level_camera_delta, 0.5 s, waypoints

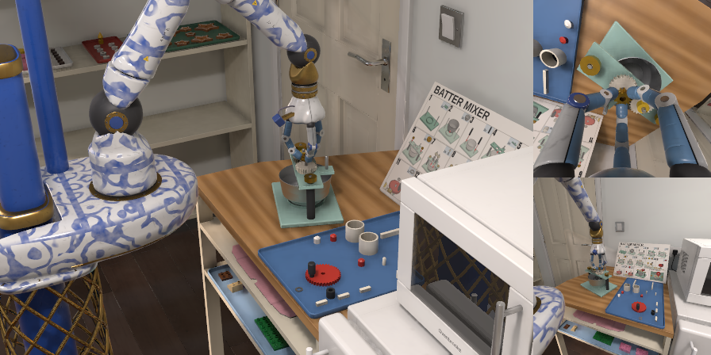R 61 802 1690, 1 100 -1, -28 1 96, 16, tips 0 -15 146, 15 8 146, -14 8 146. Base. Camera 1753, -2 45 89, 100 4 0

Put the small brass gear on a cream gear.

R500512500500502500485t500510495i487493492m512492493 B500501500
